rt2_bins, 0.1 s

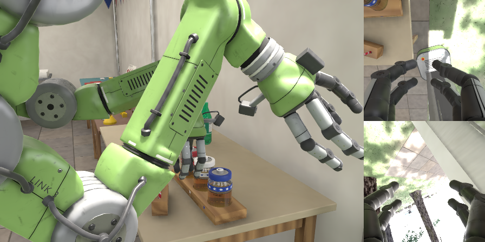R 463 -320 407, 62 -45 -65, 77 51 39, 86, tips 18 -51 147, 18 51 147, -18 51 147, -18 -51 147. L 424 35 232, -5 1 -100, -27 -96 1, 24, tips 19 20 146, 18 -20 147, -18 -20 146, -18 20 147. Base. Camera 21 -557 543, 53 81 -25, 83 -55 -1

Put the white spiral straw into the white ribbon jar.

0 127 130 129 128 128 128 81 128 128 128 128 128 128 128 128 128 128 128 128 127 129 128 128 128 128 206 128 128 128 128 128 128 128 128 128 128 128 128 120 142 120
